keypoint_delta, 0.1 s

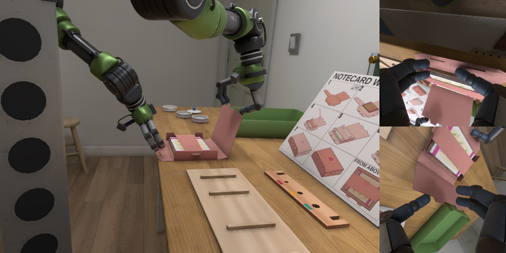R 136 165 820, -27 91 31, -77 -40 50, 44, tips 0 -30 129, 12 31 130, -12 30 130. L -70 294 802, 53 82 -23, -2 28 96, 44, tips 0 30 129, 12 -30 130, -12 -30 131. Base. Camera 307, 1 26 96, 100 -5 0

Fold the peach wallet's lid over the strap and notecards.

R457501493485496504494495499t500500501i500500500m500500500 L499508503498506511499495481t500516505i500500500m500500500 B500500500
